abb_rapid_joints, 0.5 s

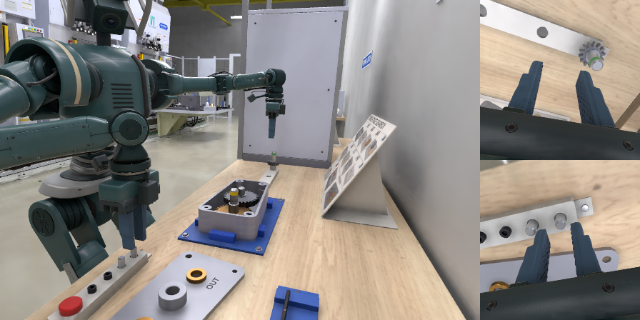R joints 22 68 -28 127 -109 98 -135, 336 -317 61, 0 0 -100, 1 100 0, 24. L joints 95 63 -89 96 -87 95 -141, 468 352 176, 0 0 -100, -11 99 0, 38. Torso joints 417. Base. Camera 655 -733 338, -27 93 -24, 96 28 3
T_ROB_R: MoveAbsJ [21.6,68.4,-28.3,127.1,-109.4,97.9,-134.7], vmax, fine, tool0;
T_ROB_R: g_MoveTo 24.3;
T_ROB_L: MoveAbsJ [95.0,63.3,-89.2,95.9,-87.1,95.1,-141.0], vmax, fine, tool0;
T_ROB_L: g_MoveTo 37.9;
Set_torso [417.2];
Set_base [0.0,0.0,0.0];

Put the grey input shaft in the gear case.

T_ROB_R: MoveAbsJ [21.4,68.3,-28.4,127.0,-109.6,97.8,-134.7], vmax, fine, tool0;
T_ROB_L: MoveAbsJ [91.4,67.8,-92.6,90.0,-89.6,89.0,-150.4], vmax, fine, tool0;
Set_torso [418.4];
Set_base [-0.1,0.2,0.0];
